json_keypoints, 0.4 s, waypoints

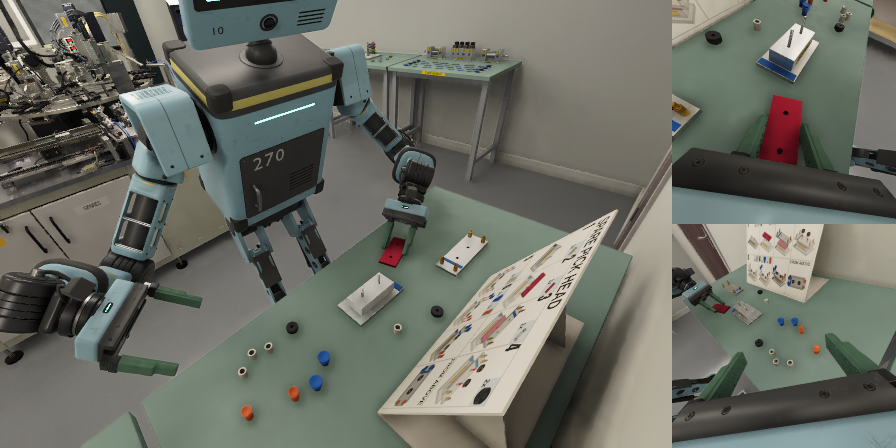R 410 -406 1011, 52 70 -49, 80 -60 0, 110. L 411 101 866, 26 -71 -65, -94 -34 0, 46. Base. Camera 815 -382 1424, -64 48 -60, 64 76 -9
{"right": {"points": [347.1, -489.9, 1069.7, 358.2, -367.3, 1010.7, 461.9, -445.6, 1010.7]}, "left": {"points": [379.6, 186.6, 944.4, 380.0, 89.7, 866.4, 441.9, 112.4, 866.3]}, "base": [0.0, 0.0, 0.000]}

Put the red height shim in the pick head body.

{"left": {"points": [388.0, 176.1, 979.2, 387.6, 80.8, 901.1, 441.2, 97.0, 901.1]}}
